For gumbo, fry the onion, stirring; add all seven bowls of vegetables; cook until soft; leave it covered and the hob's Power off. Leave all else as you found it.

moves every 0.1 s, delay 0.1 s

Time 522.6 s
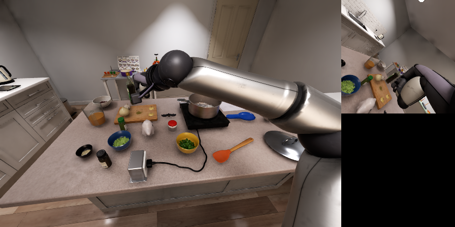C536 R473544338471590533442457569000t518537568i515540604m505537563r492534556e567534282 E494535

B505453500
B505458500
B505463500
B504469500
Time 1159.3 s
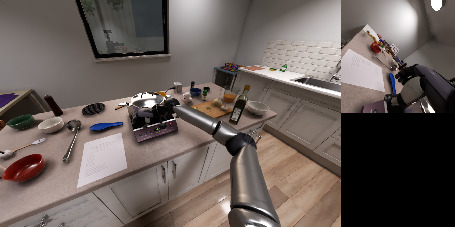C536 R460594358457590506411456513043t513511604i518568605m503568605r489568602e560580314 E476535

hold
hold
hold
hold
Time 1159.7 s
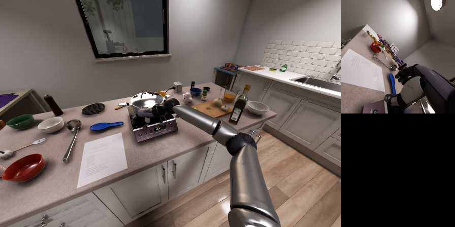C536 R460594358457590506411456513043t513511604i518568605m503568605r489568602e560580314 E476535

hold
hold
hold
hold
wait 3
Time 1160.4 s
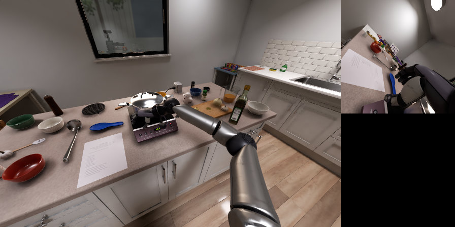C536 R460594358457590506411457513043t513511604i518568605m503568605r489568602e560580314 E476535

hold
hold
hold
hold
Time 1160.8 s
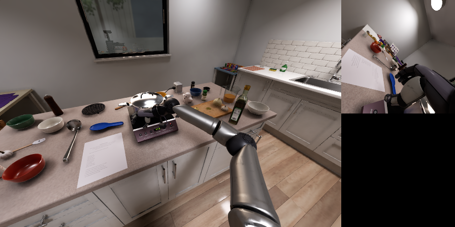C536 R460594358457590506411456513043t513511604i518568605m503568605r489568602e560580314 E476535

hold
hold
hold
hold
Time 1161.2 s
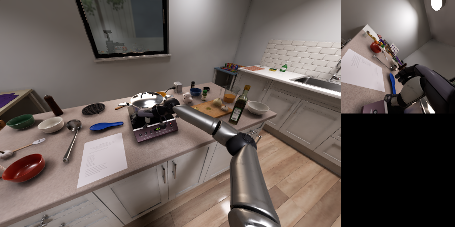C536 R460594358457590506411456513043t513511604i518568605m503568605r489568602e560580314 E476535

hold
hold
hold
hold
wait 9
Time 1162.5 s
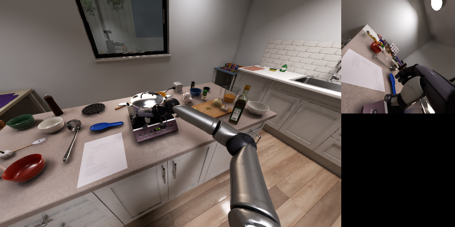C536 R460594358457590506411457513043t513511604i518568605m503568605r489568602e560580314 E476535

hold
hold
hold
hold
